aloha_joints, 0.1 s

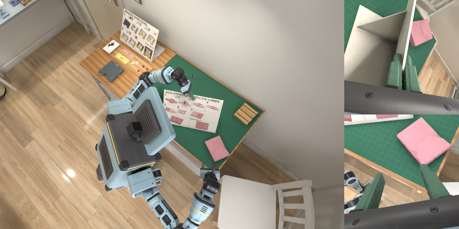R joints 108 79 -62 117 -66 68 -27, 473 -285 1019, 29 61 -74, 91 -42 1, 60. L joints 101 45 -41 101 -84 81 26, 568 170 1064, 28 -67 -68, -50 -71 49, 3. Torso joints 361. Base. Camera 245 -462 2399, 9 39 -91, 93 -37 -6
[1.756, 0.782, -0.715, 1.757, -1.472, 1.420, 0.451, 0.03, 1.891, 1.372, -1.074, 2.048, -1.155, 1.181, -0.478, 0.55, 0.361, 0.000, 0.000, 0.000]

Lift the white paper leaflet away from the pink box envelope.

[1.760, 0.778, -0.719, 1.752, -1.471, 1.428, 0.440, 0.36, 1.891, 1.372, -1.074, 2.048, -1.155, 1.181, -0.479, 0.55, 0.361, 0.000, 0.000, 0.000]
